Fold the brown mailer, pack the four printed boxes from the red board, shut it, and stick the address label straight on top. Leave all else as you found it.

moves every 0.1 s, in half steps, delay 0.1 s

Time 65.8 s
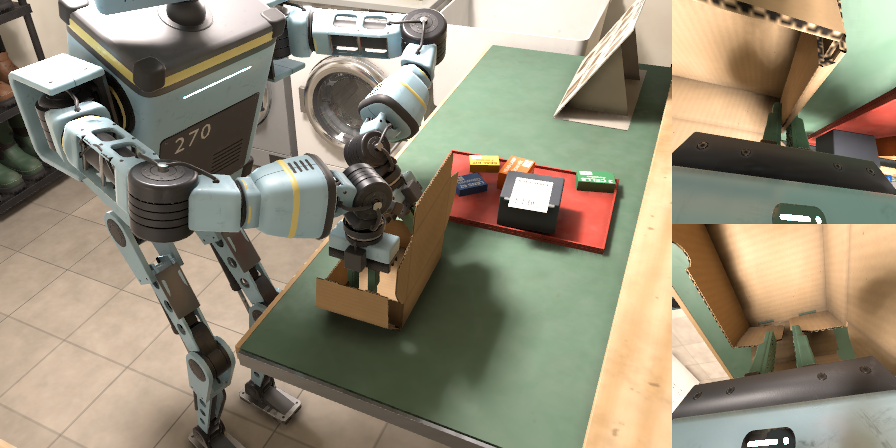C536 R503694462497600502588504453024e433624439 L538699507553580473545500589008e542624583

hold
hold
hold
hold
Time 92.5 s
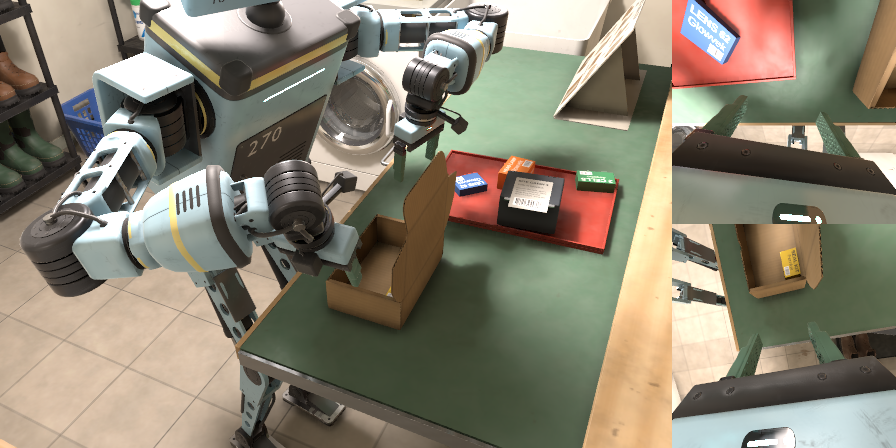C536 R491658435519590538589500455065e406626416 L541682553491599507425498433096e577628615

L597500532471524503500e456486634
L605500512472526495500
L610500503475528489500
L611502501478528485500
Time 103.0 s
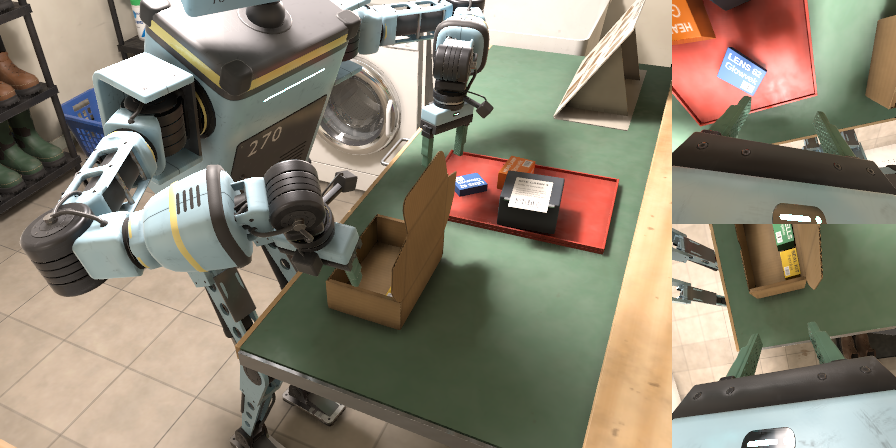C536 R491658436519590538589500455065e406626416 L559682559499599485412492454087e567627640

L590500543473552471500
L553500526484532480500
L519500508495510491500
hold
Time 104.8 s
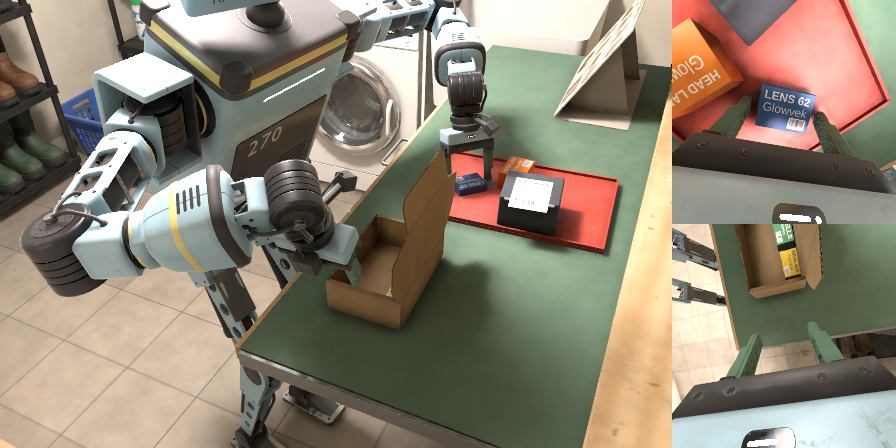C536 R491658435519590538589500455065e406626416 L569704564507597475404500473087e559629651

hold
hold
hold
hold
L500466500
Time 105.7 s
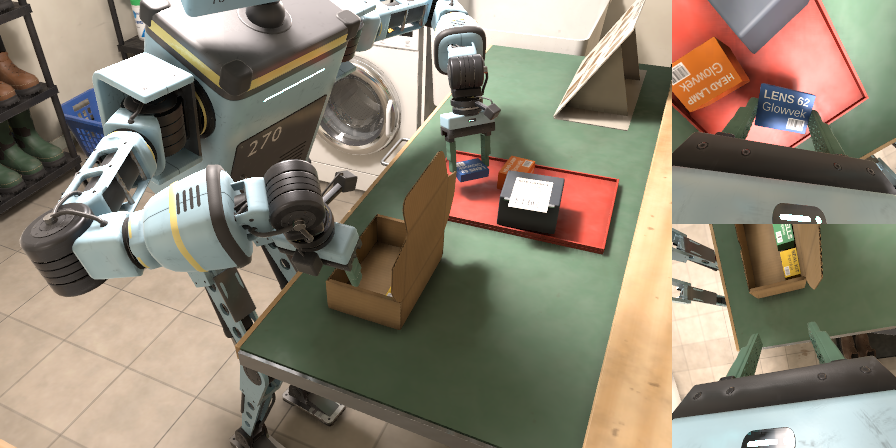C536 R491658435519590538589500455065e406626416 L568688563508597475404500471069e558626653

L444458443521460525500e572504402
L430480427530448522500e587512361
L426500425529448511500e574512348
L426508425519452496500e556512348
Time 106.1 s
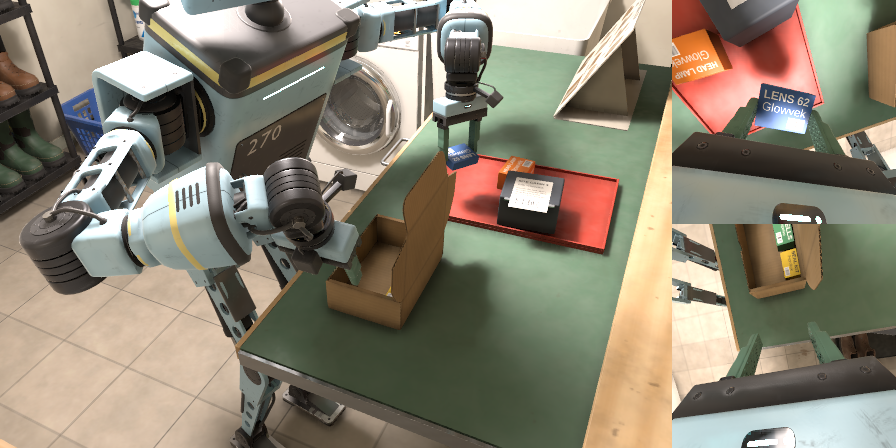C536 R492659435519590538589501455065e406626416 L554681549499600495421496439069e574628626

L429506423508458485500e538510349
L433506422500466482500e520510351
L438504414492476483500e505510358
L442506413486484484500e493510372
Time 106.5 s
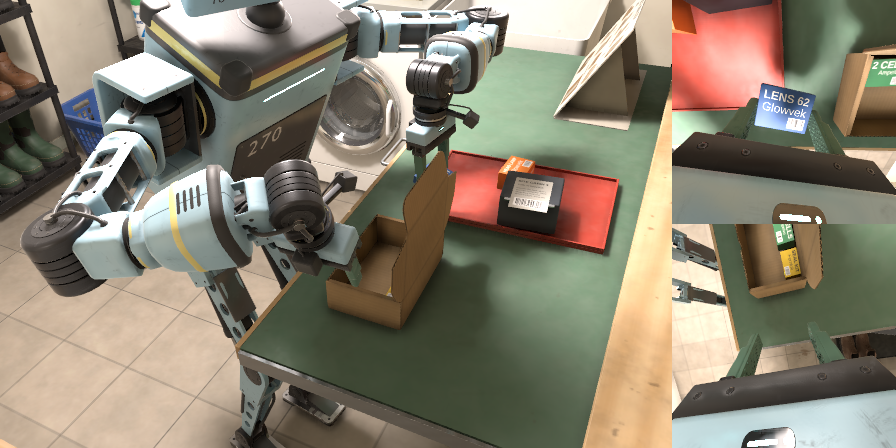C536 R491658435519591538589500455065e406626416 L540681533511599498438505422069e579630593

L444506411484488486500e482510377
L442502409483490490500e473508384
L442504409487492494500
L444504409492492497500
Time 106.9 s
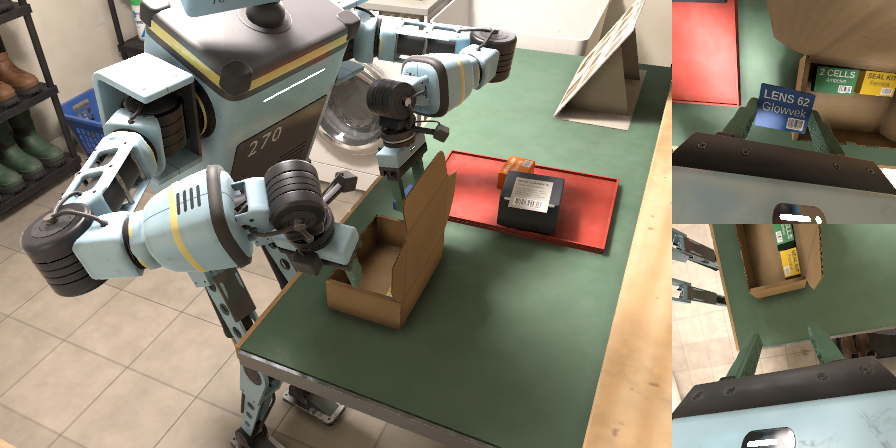C536 R491658435519591538589500455065e406626416 L528682513521597488446501416069e573632567

L444506411496492500500
L442504409498492500500
L442504409498490500500e436498408
L444504409500490500500
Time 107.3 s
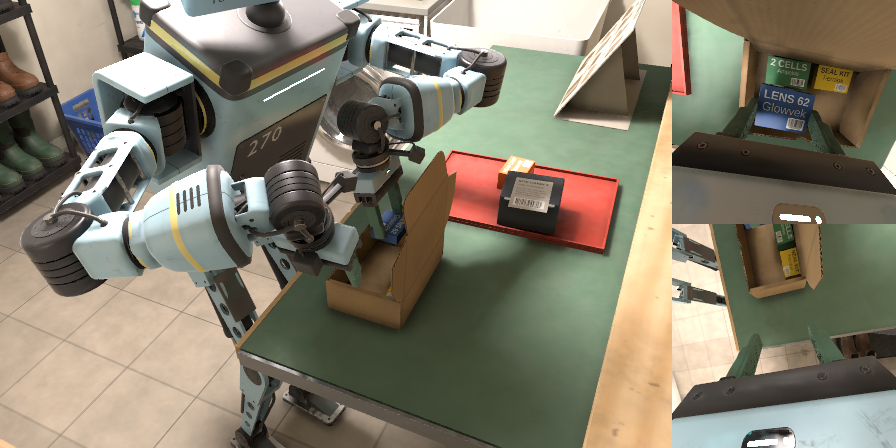C536 R491658435519591538589500455065e406626416 L515684493523597488452500412069e561633545

L448504415500492500500
L468502450
L490500485
hold
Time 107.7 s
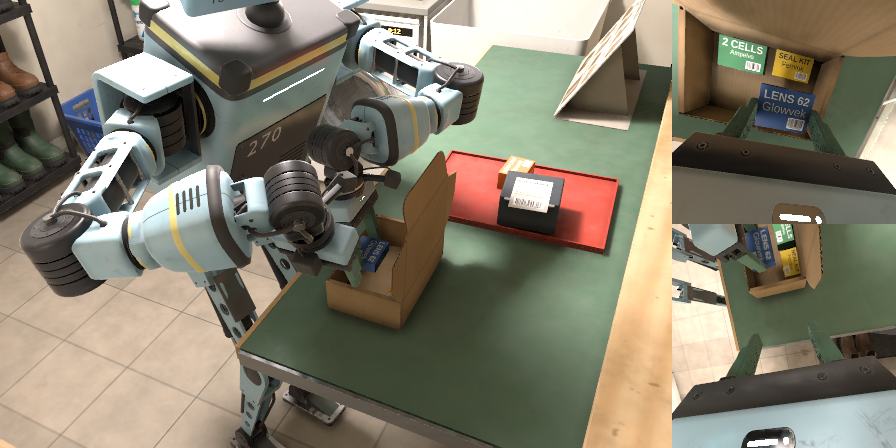C536 R491658435519590538589500455065e406626416 L506684479524597489456501410069e551633535

hold
hold
hold
L502540500
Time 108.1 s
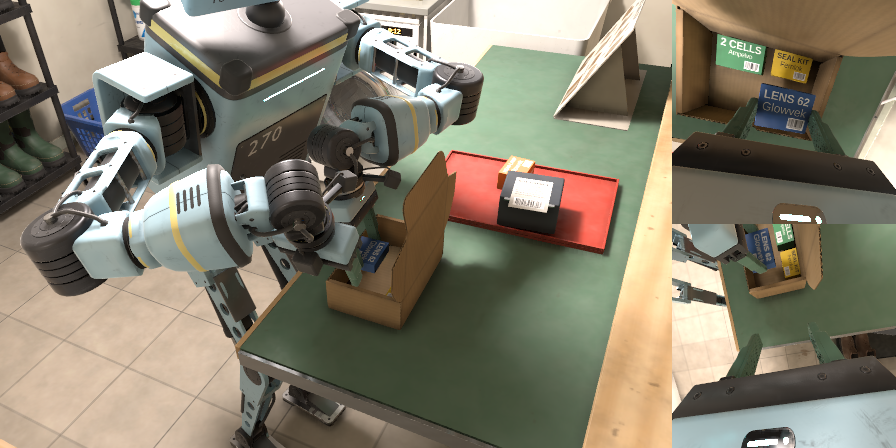C536 R491658435519590538589500455065e406626416 L507684479523597489456500410069e551634535

L504578500500502500500
L504584498e499540508
L504568498e497528506
L504548498
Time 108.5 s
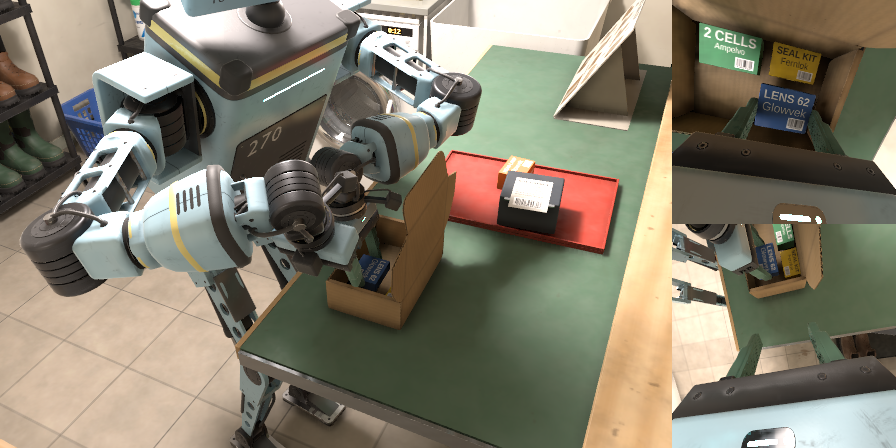C536 R491658435519590538589500455065e406626416 L507699479523597489455500411069e551642536

L504530498
L502516500
hold
hold
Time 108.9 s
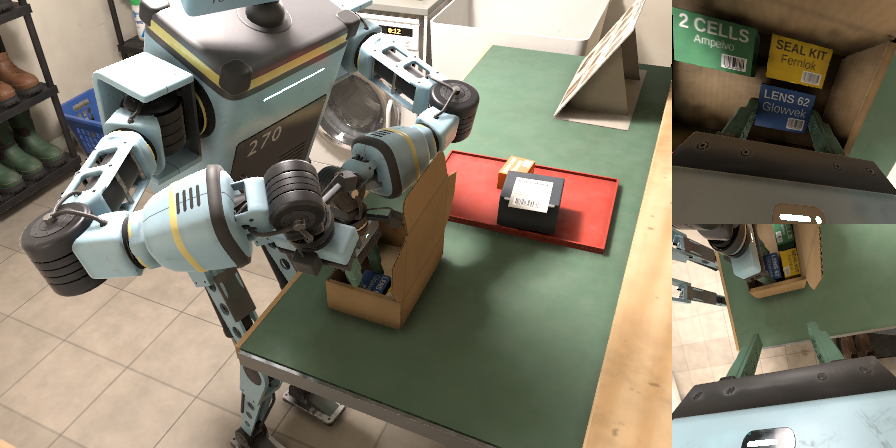C536 R491658436519590538589500455065e406626416 L508705478524596488455500411069e551644537

L500502500500500500510
L500502500500500500508
hold
hold
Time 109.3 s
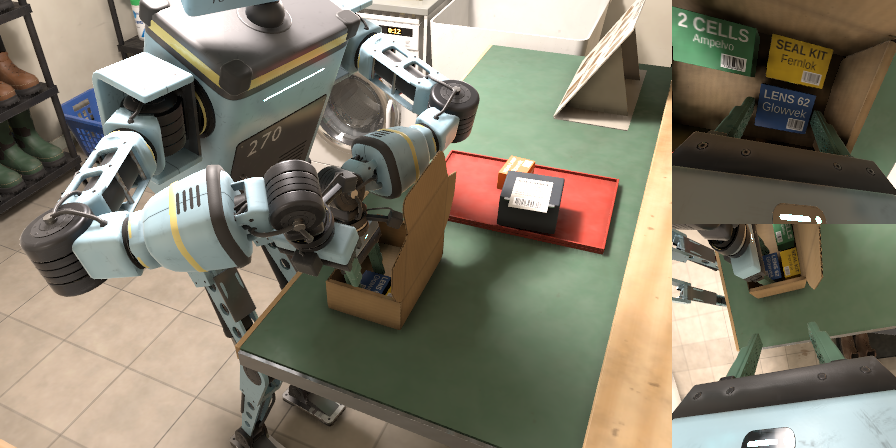C536 R491658435519590538589500455065e406626416 L508705478524596488455500411077e551644537

L500474500
L500430500
L509406511500498500500e520450504
L522416535502494500500e532454520
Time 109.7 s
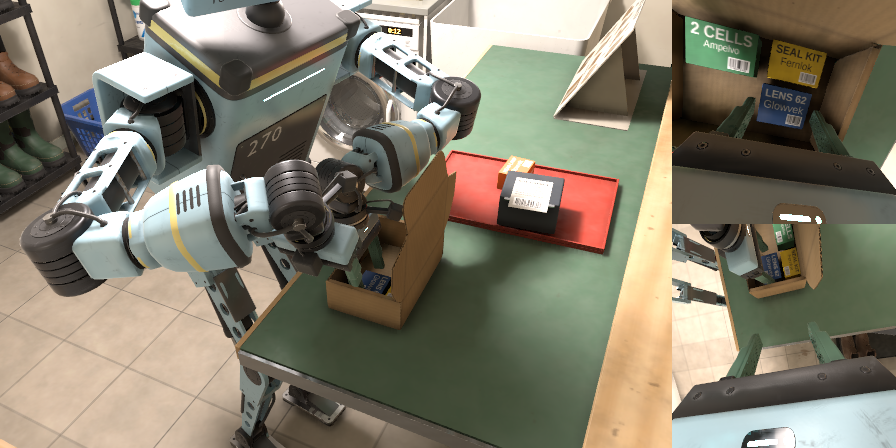C536 R491658435519590538589500455065e406626416 L508695479523596488455500411077e553638537

L537442559502490500500e545472542
L551474581500486500500e557472561
L558490591500484500500e562466574
L559496596502484500500e559476581
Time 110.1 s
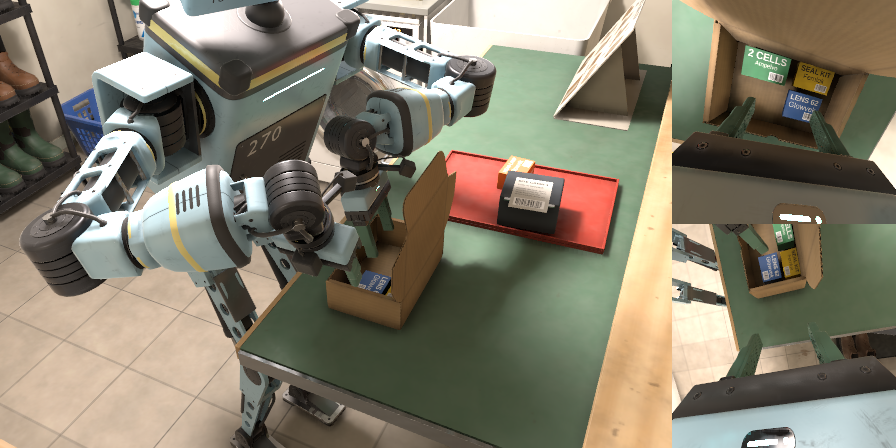C536 R491658435519590538589500455065e406626416 L519684495524597490464499407077e564631550

L559496596502484500500e552490589
L557496595502484500500e547496596
L557494595502482500500e540494601
L557496595504482500500e534494605
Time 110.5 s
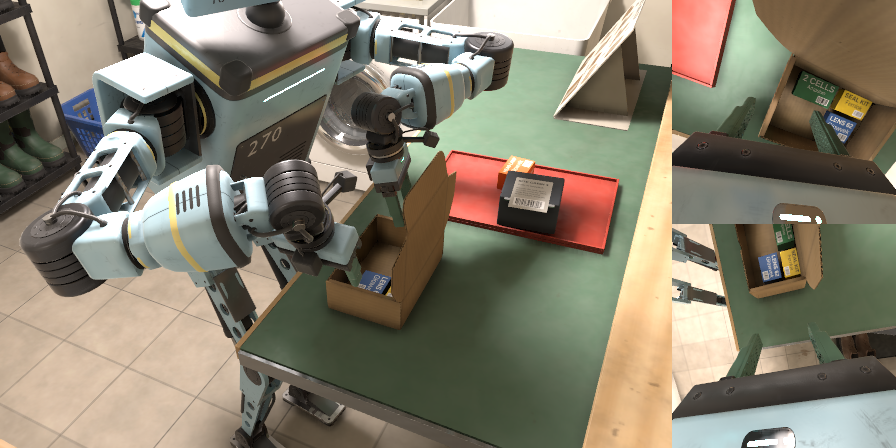C536 R491658435519590538589500455065e406626416 L531683516525597494476500403077e575629571

L559496594510482503500e529492612
L562496592515480510500e517492613
L568494587513472510500
L577494578504464500500
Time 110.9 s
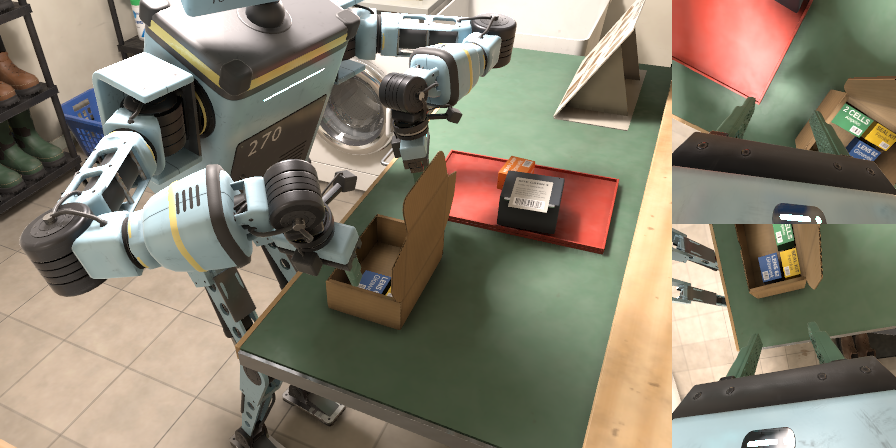C536 R491658435519590538589500455065e406626416 L545682537520598505493506400077e579627596

L587492569495454493500
L592492559491444487500
L596494554493440487500
L597494550499440494500e483488562
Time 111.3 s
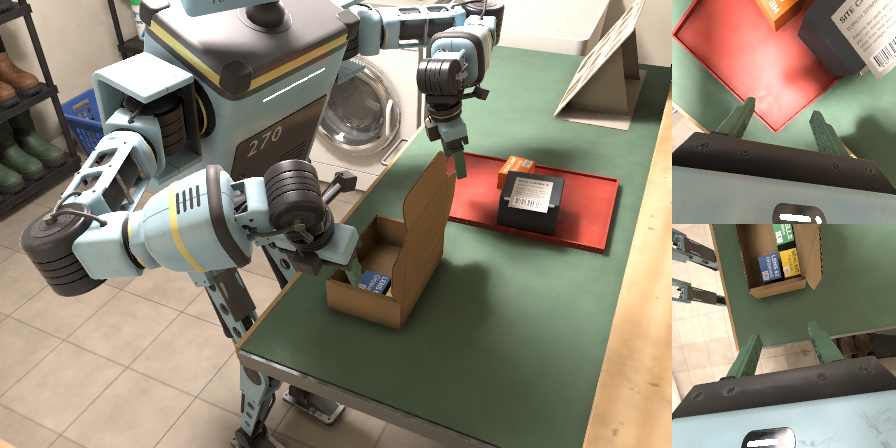C536 R491658436519590538589500455065e406626416 L562681549524597508527501404077e576626618

L599492550500438498500
L597490548500438498500
L595494549500438500500
L595492549500438500500
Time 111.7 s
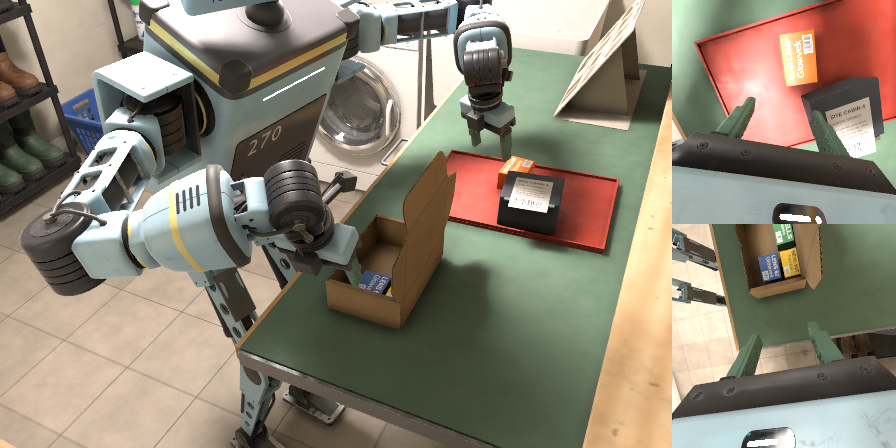C536 R491658435519590538589500455065e406626416 L586679562518597518572500431077e573625628

L574494539500452498500
L532498516500480498500
L508498503
hold
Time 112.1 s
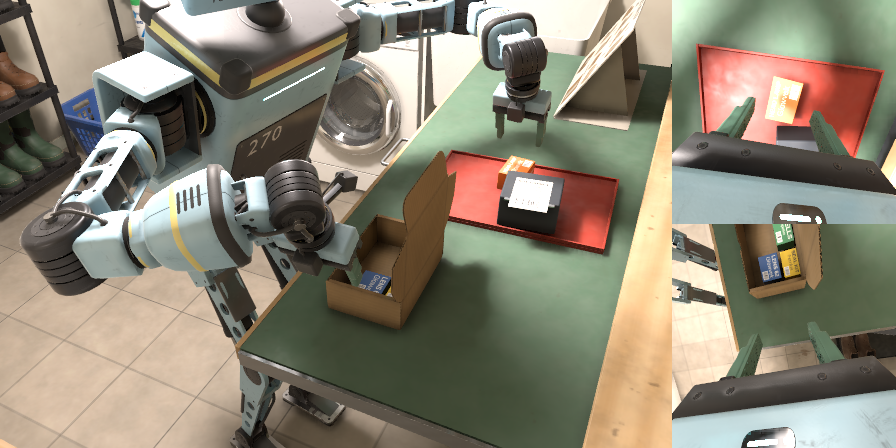C536 R491658435519590538589500455065e406626416 L596678567513597522585500448077e572625630

hold
hold
L500536498
L502570498e503514494
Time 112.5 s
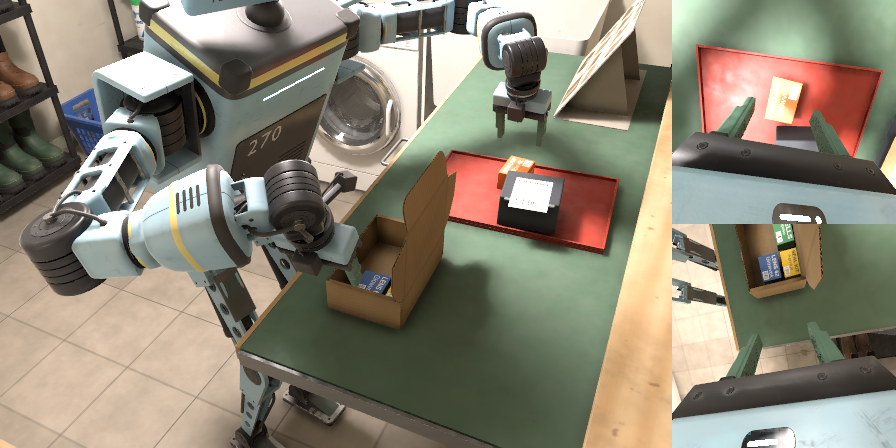C536 R491658435519590538589500455065e406626416 L596681567514597522585500448077e572626630

L504584500
L502576500
L500558500
L500536500
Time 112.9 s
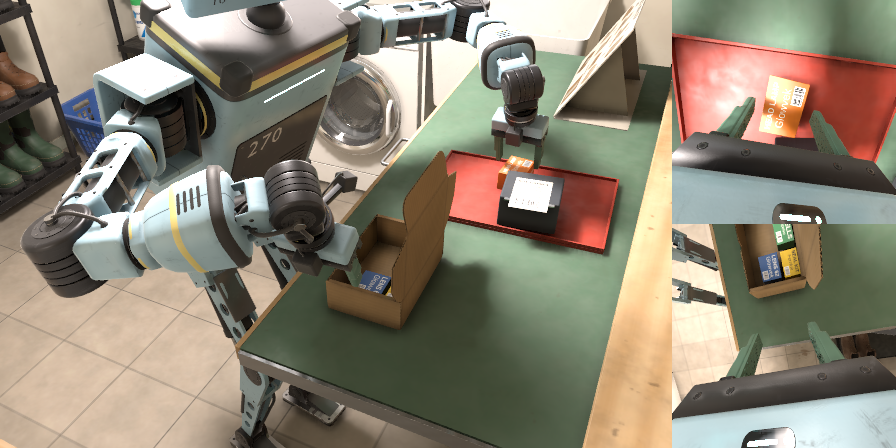C536 R491658435519590538589500455065e406626416 L596696567514597522585500447077e573630628

L500518500
hold
L500500500
L500500500500500500469
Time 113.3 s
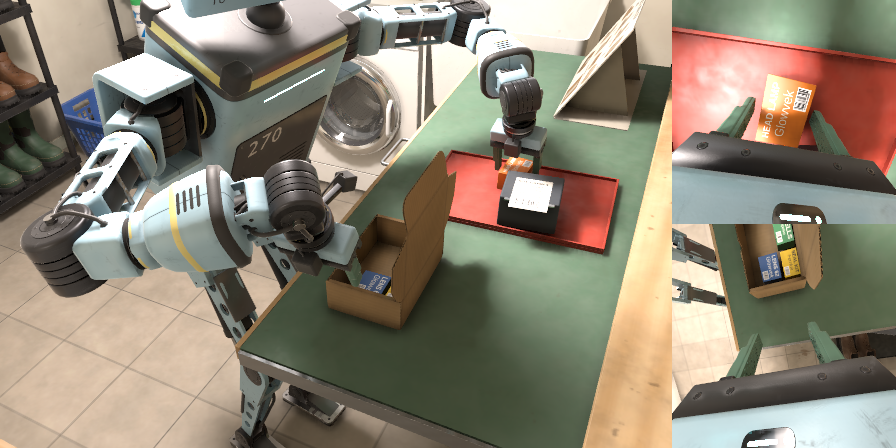C536 R491658435519590538589500455065e406626416 L597699567514597522585500447077e573631628

hold
hold
hold
hold
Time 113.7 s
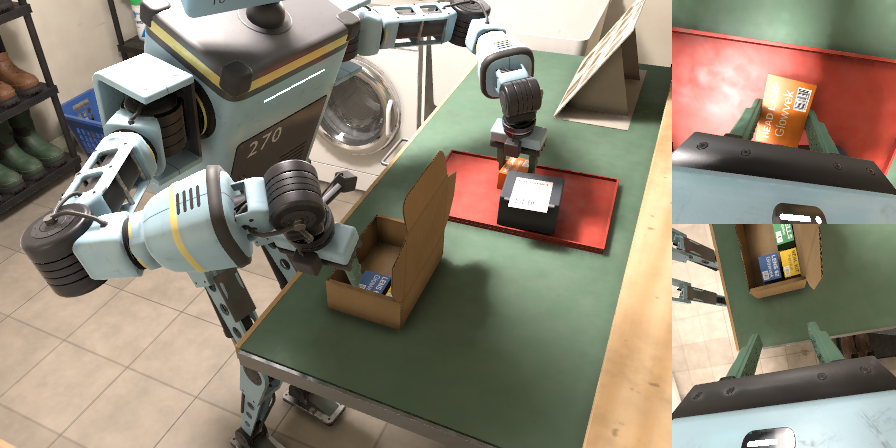C536 R491658435519590538589500455065e406626416 L597699567514597522585500447057e573631628

hold
L500466500
L498432500500502500500
L496408498500506500500
L491404495502512500500e500466504
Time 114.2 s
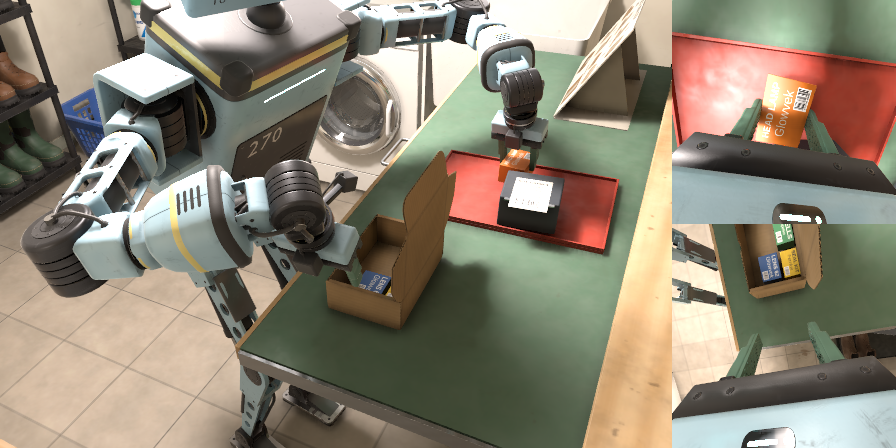C536 R491658435519590538589500455065e406626416 L596690567514597522584500446057e572628630

L476422485500534500500
L460454477500554500500
L453480474502562500500
L451494472500564500500
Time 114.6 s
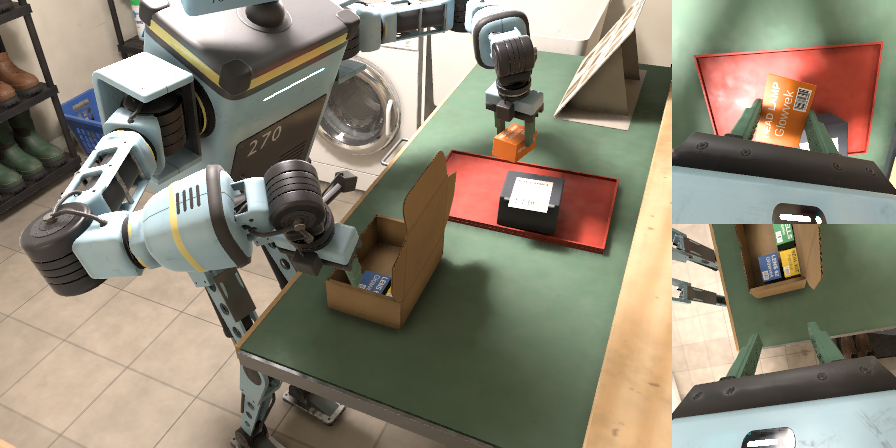C536 R491658435519590538589500455065e406626416 L590675563520596517565500424057e572623630

L451502472500564502500
L451502472500564502500
L451502472500564502500e502494502
L449502472500564502500
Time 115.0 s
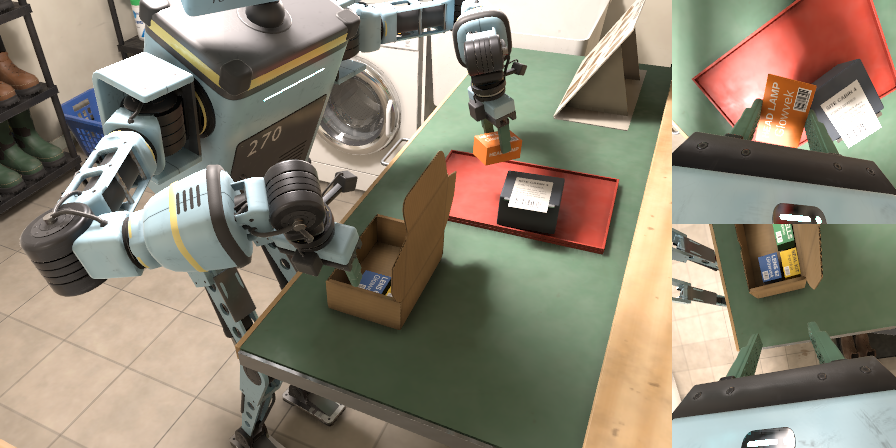C536 R491658435519590538589500455065e406626416 L579675557525597506521500402057e572623630

L449500472500564504500
L449500472501564508500
L447502472505566513500
L447502472506564515500
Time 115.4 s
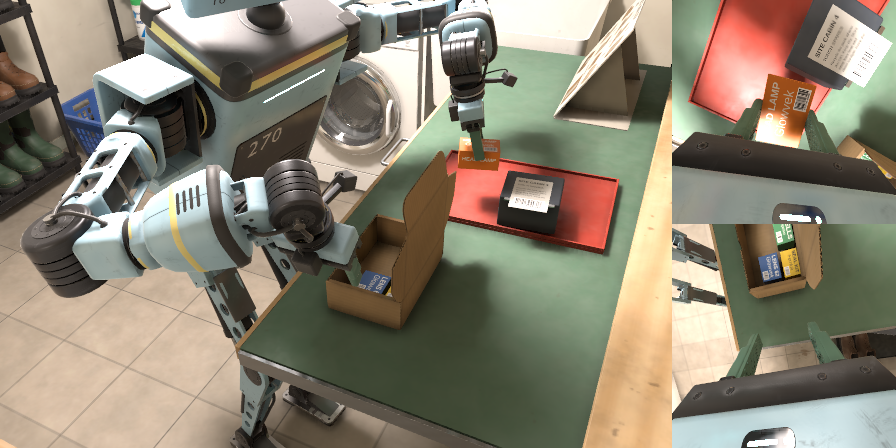C536 R491658436519590538589500455065e406627416 L568676551521598495471501404057e573624628

L447502472504564515500
L447502474503564512500e507496471
L445502471501564512500e508494465
L445502467501564510500
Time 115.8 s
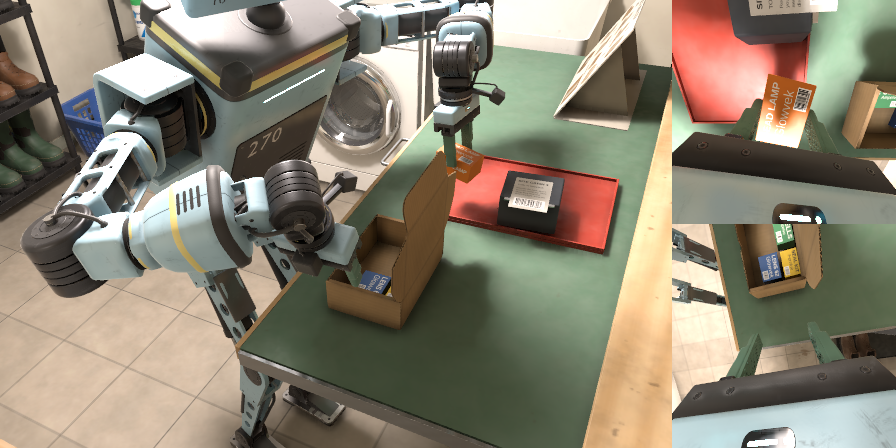C536 R491658435519590538589500455065e406626416 L556676544508599491429499429057e576623621

L442504461499564508500
L439502453495562505500
L437502440490560501500
L436504428487560494500e510506413
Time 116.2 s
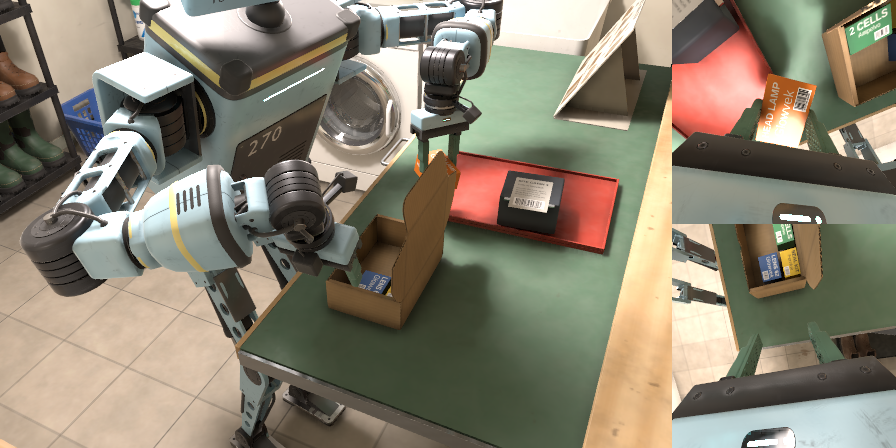C536 R491658435519590538589500455065e406626416 L543677535498599488405494471057e579625608

L435506418481554492500e505504406
L438506414481548494500
L438506412484548496500
L440504412490546497500
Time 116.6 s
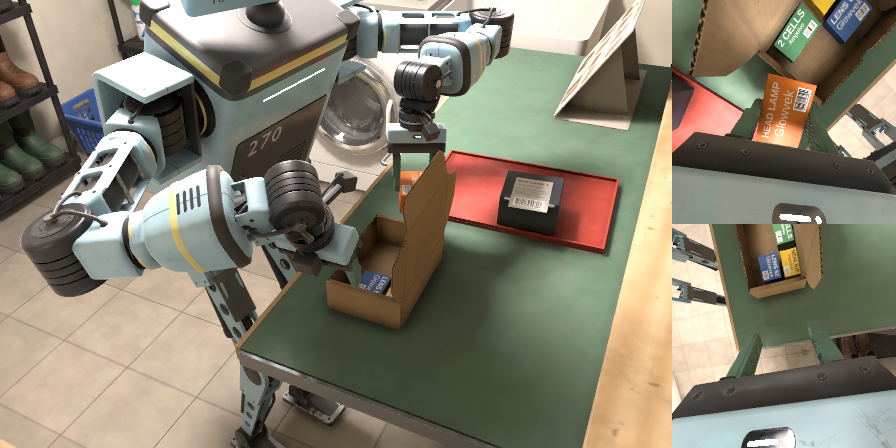C536 R491658435519591538589500455065e406626416 L527679514495597476401499517057e579627586

L440504412496546500500
L445504419498544502500e473502406
L465504452500526500500e482498446
L490500485500508500500e494498483
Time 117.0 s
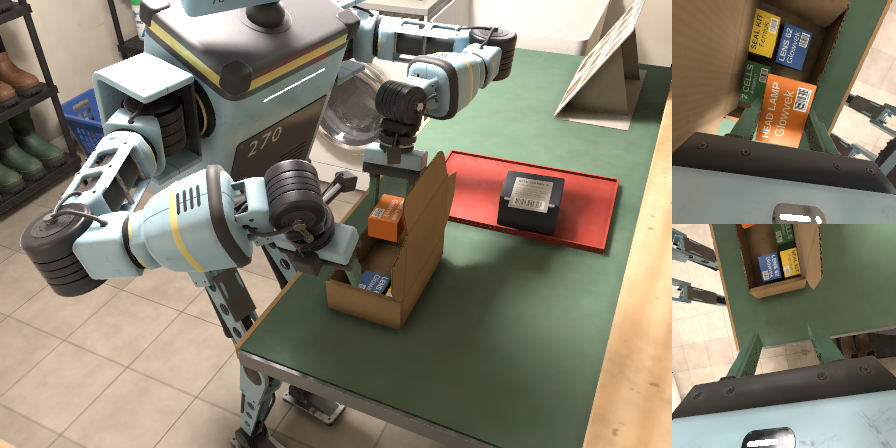C536 R491658435519590538589500455065e406626416 L516680498489597478411500545057e574628567

hold
hold
L500498500
hold
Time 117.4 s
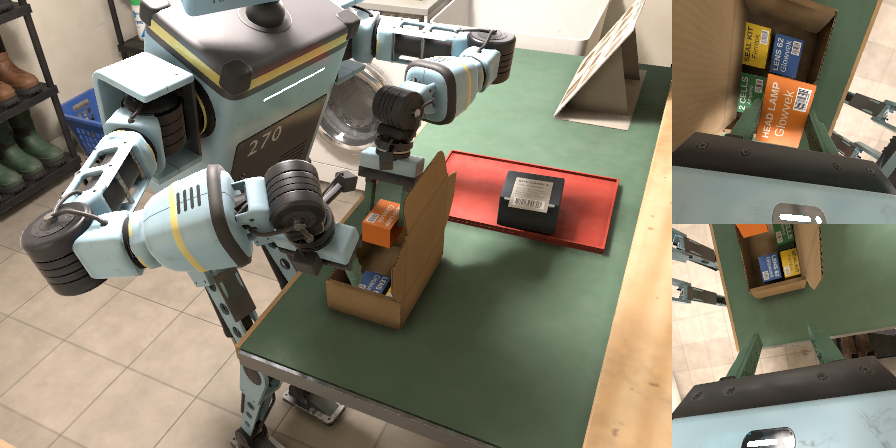C536 R491658436519590538589500455065e406626416 L516680498488597477411500545057e574628567

L500506500
L506538499
L509572495500502500500
L506580497
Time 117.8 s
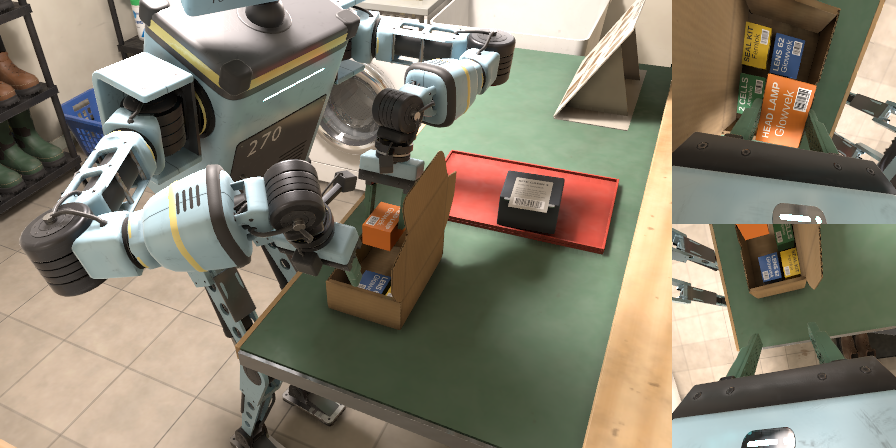C536 R491658435519590538589500455065e406626416 L517688497488597478411500546057e573633568

L502566498
L502548500498500500500
L502532500
L502514500
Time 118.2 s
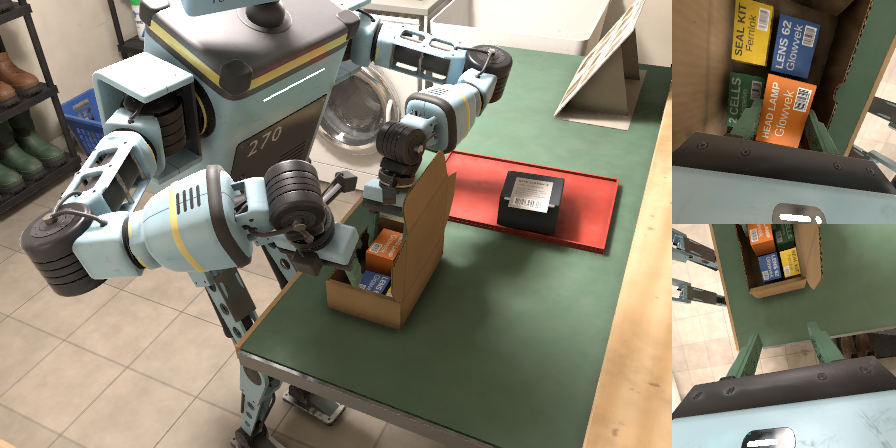C536 R491658435519590538589500455065e406626416 L517699497488597477411500546057e573640569

hold
hold
L500500500500500500510
L500500500500500500507
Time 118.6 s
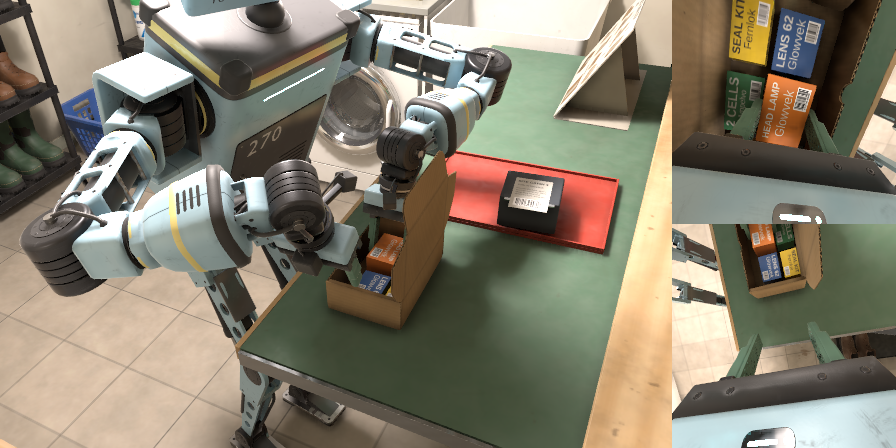C536 R491658435519590538589500455065e406626416 L518700497488597477411500546066e573640569

hold
hold
L500494500
L500458500e504470496
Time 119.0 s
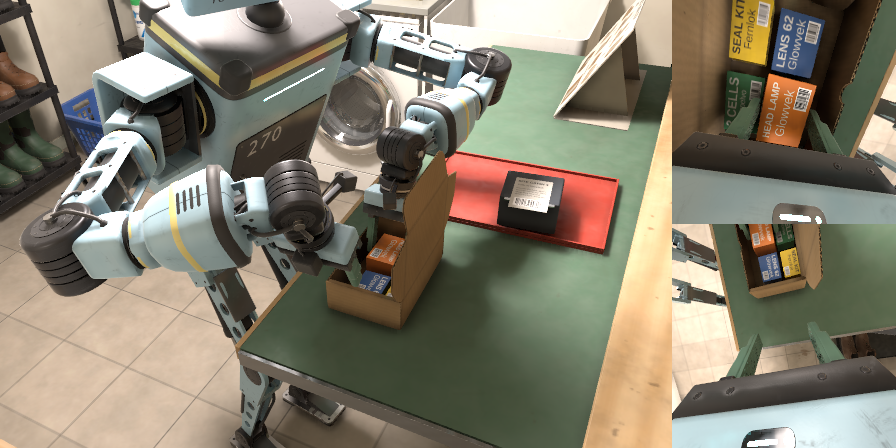C536 R491658435519590538589500455065e406626416 L518700497488597477411500546064e573640569

L502422504e508448497
L503414523504500498503
L509422545506500497504
L519434563506500497500
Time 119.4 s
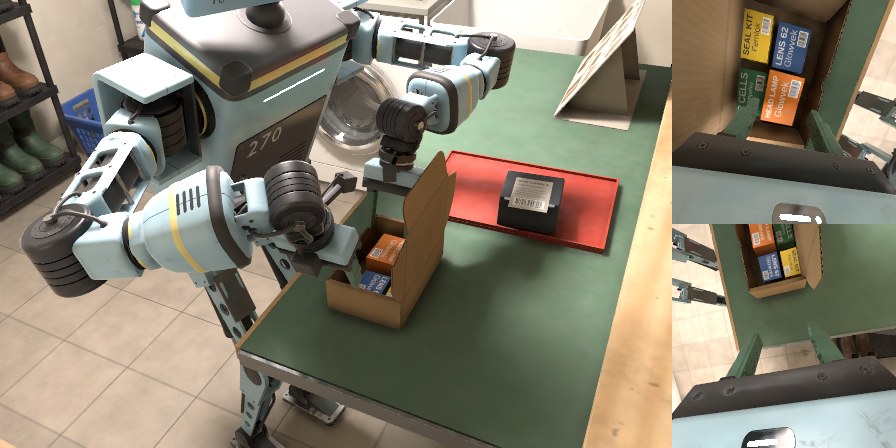C536 R491658435519590538589500455065e406626416 L518683502489597479411500546068e575629571

L528446574502500500500
L542464571489500507500
L557478563476500513500e514506655
L566488556468500518500e497516681
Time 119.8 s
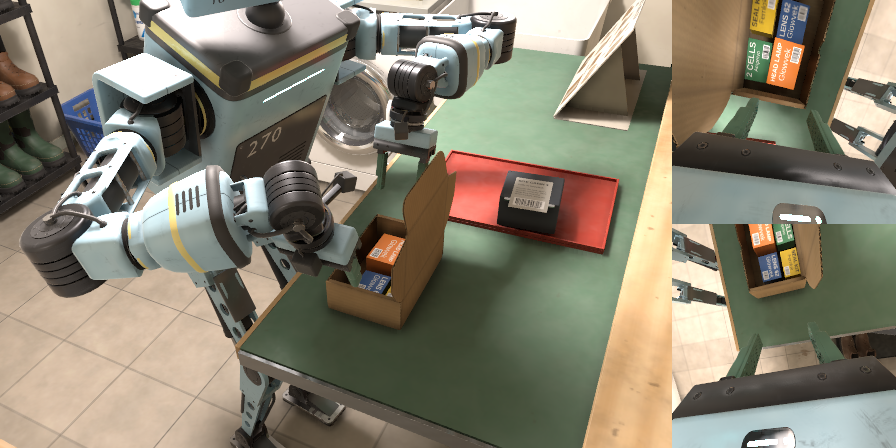C536 R491658435519590538589500455065e406626416 L527674517485595471411500546068e579626596

R504502500502500498500 L569494546461500522497
R531518494519494492500 L572498539459502523500
R560538487538488486500 L579498529457504525500
R577546483547486481500 L586498504459510525500
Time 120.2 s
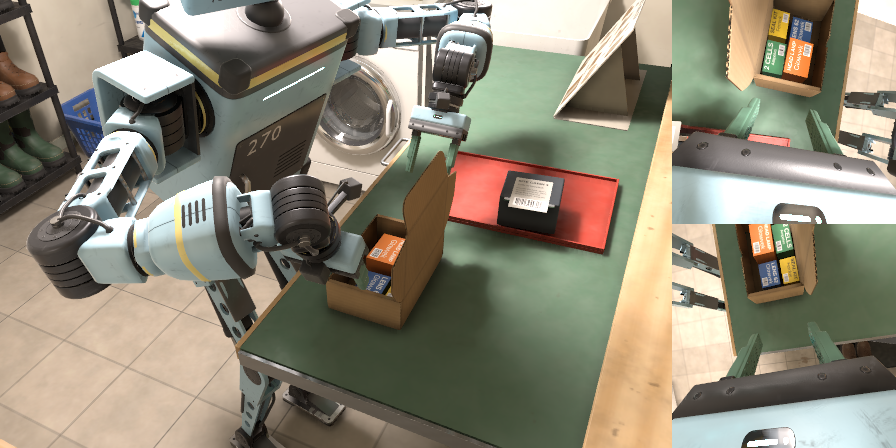C536 R500663434523580556592502460065e411630416 L546673526467575443413499549065e571631632

R579546481549486480500 L589500480461514524500
R573540482547488481500 L580500467463516520500
R564534485540490485500 L567500464470516517500
R548526490532492488500 L550498470476514513500
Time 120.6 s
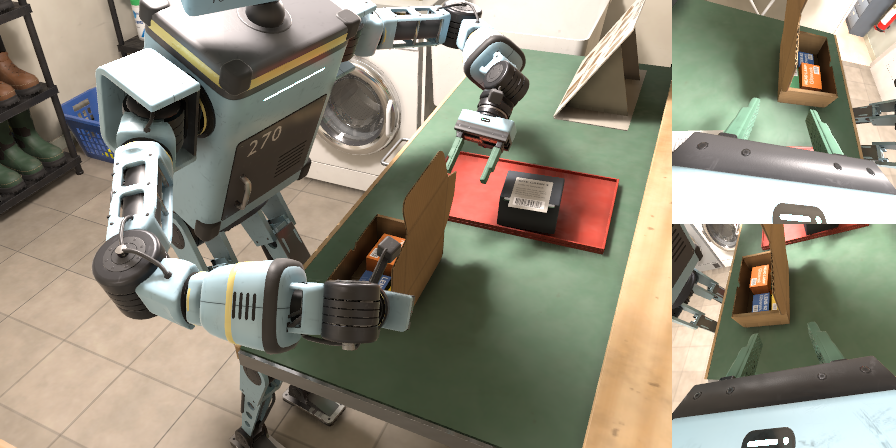C536 R515671430526554580595501469065e430642419 L562673520450553432419499559065e570637632

R525514495515496492500 L524498485487508507500
L504500496
hold
L498500500
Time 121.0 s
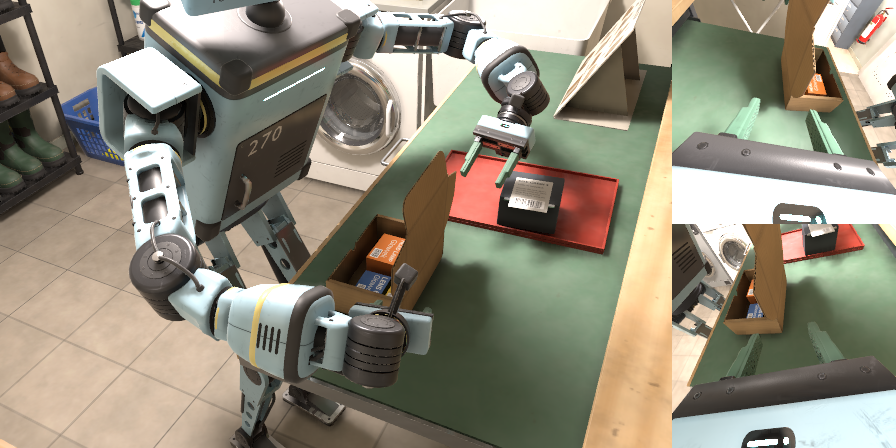C536 R517672429526550583595500470065e435644421 L564673519447550431421500561065e571639630

hold
hold
R514500522 L492500485
R527500543500498500500e512500501 L485500470
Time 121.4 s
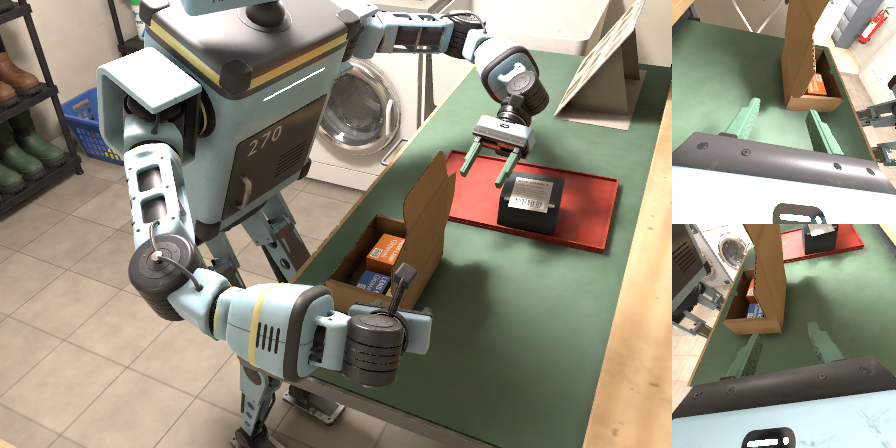C536 R518672431526550582595500470065e436644421 L563673517447550431421500561065e571640629

R529500546502496500500 L484500468500502500500
R522500537500496500500 L485500470500504500500
R516500532500496500500 L487500472
R513500526 L487500474
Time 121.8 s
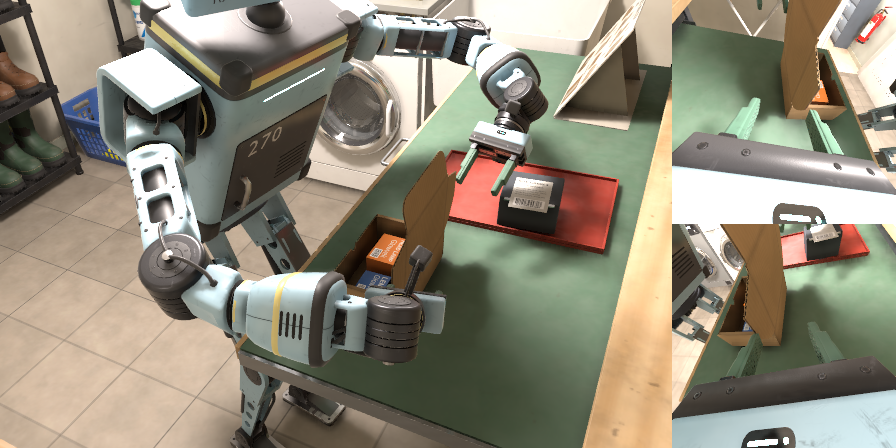C536 R524673440523550583596500473065e439645422 L560673510446550432422500562065e573642622

R508500519 L490500483500500500500
R506500517 L491500489
R502500516 L487500490
R498500518 L485500494
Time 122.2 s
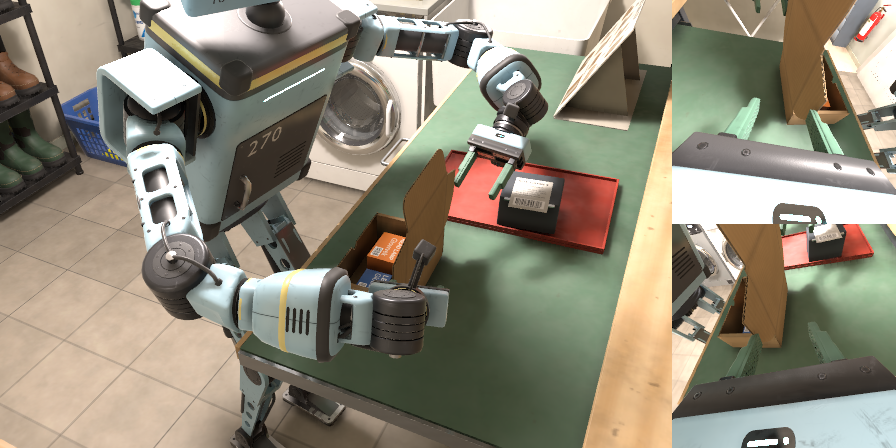C536 R524673443523550584597500474065e439645422 L558673508446550433422500563065e574642620

R489500509 L485500504
R485498510500502500500 L485500508
R482498512 L481500508500498500500
R482500514500504500500 L477500505500496500500
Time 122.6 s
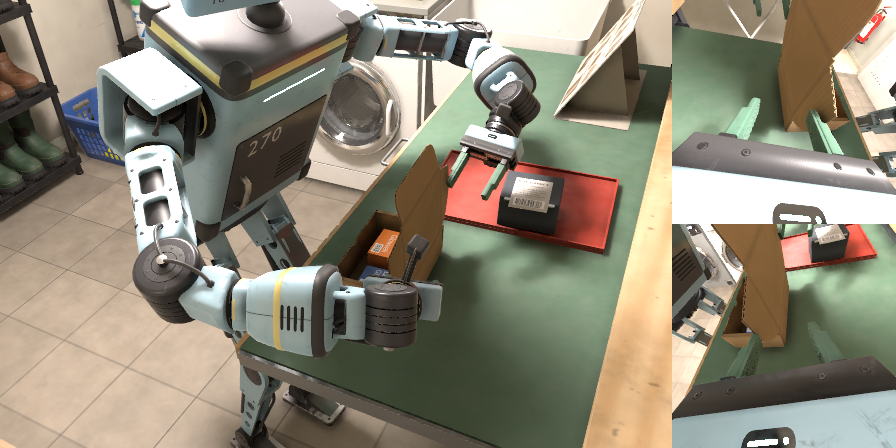C536 R521672445524550583596500473065e435646421 L555673509446550432422500562065e573642622

R485500522500510500500 L474500499500492500500
R490500533500514500500e457500493 L469500490500486500500
R501500544500518500500e462498494 L465500474502482500500
R514500550502520500489e472502497 L466500460502480500488
